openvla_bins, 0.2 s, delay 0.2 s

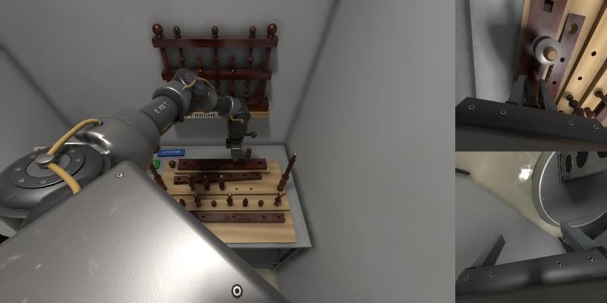R 206 862 563, -1 63 78, -77 -50 40, 110. L 37 24 922, 0 64 77, 1 77 -64, 26. Base. Head 39 50. Camera 1608, 0 -65 -76

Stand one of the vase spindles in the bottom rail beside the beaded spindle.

128 128 128 128 128 128 255 128 127 127 128 128 128 0 128 128 128 128 128
